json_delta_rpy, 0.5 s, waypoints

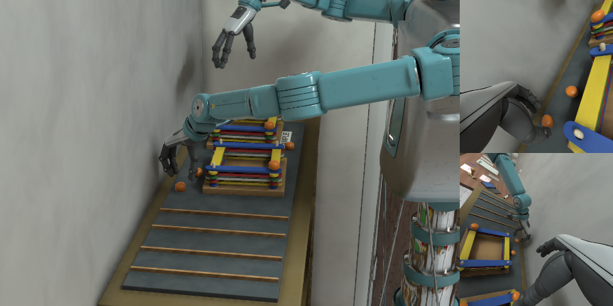R 524 -211 282, 1 0 -100, 64 77 0, 96, tips 15 -12 123, 21 106 124, 4 106 125. L 634 37 61, -1 0 -100, -89 46 1, 39, tips 16 -20 125, 24 -73 126, 6 -74 126. Base. Camera 317 1619 834, 11 -91 -41, -99 -12 -1

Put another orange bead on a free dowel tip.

{"right": {"position": {"x": -0.3, "y": -0.2, "z": 0.3}}, "left": {"position": {"x": 4.9, "y": 0.4, "z": -9.5}, "rotation": {"roll": 0.1, "pitch": -0.5, "yaw": 0.6}, "thumb": {"thumb_x": 0.1, "thumb_y": 0.3, "thumb_z": 0.0}, "index": {"index_x": 0.0, "index_y": 0.7, "index_z": -0.1}, "middle": {"middle_x": 0.0, "middle_y": -0.1, "middle_z": 0.0}}, "base": {"forward": 0.0, "left": -0.1, "turn_left": 0.0}}
